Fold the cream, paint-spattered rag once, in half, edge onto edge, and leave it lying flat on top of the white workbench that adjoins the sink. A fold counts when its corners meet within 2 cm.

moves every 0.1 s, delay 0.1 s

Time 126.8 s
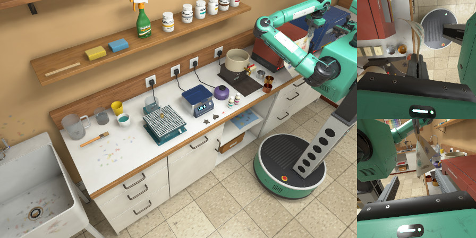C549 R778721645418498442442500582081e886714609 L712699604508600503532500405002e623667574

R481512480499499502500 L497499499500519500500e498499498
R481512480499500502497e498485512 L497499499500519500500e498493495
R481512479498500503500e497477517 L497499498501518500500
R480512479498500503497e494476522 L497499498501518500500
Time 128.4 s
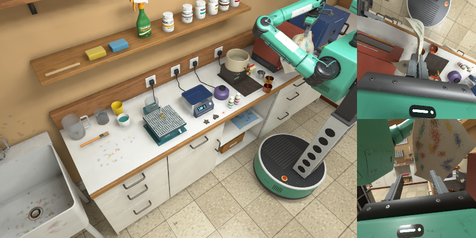C549 R746743613422479441440500580060e867702644 L708699605506600494432500426002e621665571

R500499498500500500500 L500499498
hold
hold
hold
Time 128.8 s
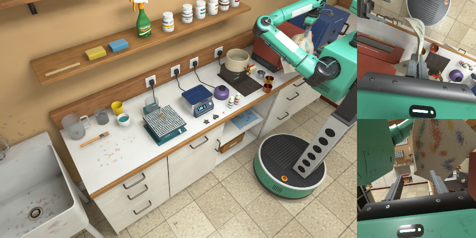C549 R746743612422479441440500580060e866704645 L708699605506600494432500427002e621665571

hold
hold
hold
hold
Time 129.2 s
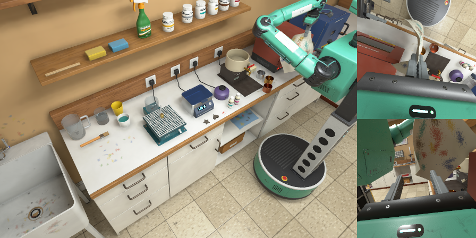C549 R745743613422479441440500580060e866704645 L708699605506600494432500427002e621665571

hold
hold
hold
hold
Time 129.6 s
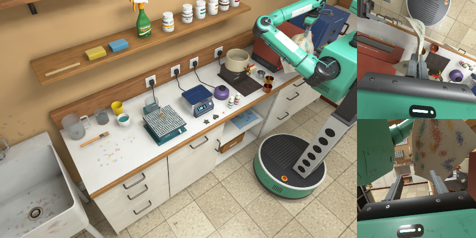C549 R746743613422479441440500580060e866704645 L708699605506600494432500427002e621665571

hold
hold
hold
hold
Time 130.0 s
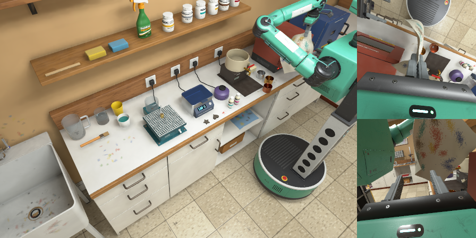C549 R746743613422479441440500580060e866704645 L708699605506600494432500427002e621665571

hold
hold
hold
hold
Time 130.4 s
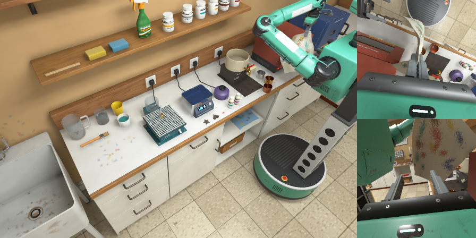C549 R746743613422479441440500580060e866704645 L708699605506600494432500427002e621665571

hold
hold
hold
hold
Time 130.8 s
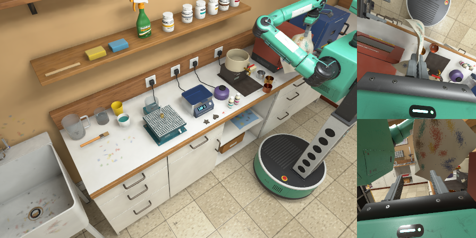C549 R746743613422479441440500580060e866704645 L708699605506600494432500427002e621665571

hold
hold
hold
hold
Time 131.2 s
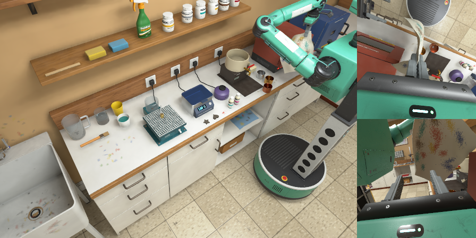C549 R746743613422479441440500580060e866704645 L708699605506600494432500427002e621665571

hold
hold
hold
hold
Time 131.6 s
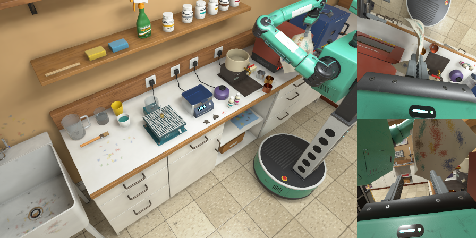C549 R746743613422479441440500580060e866704645 L708699605506600494432500427002e621665571

hold
hold
R490497492500500500495
R481495485500500500490
R476493482
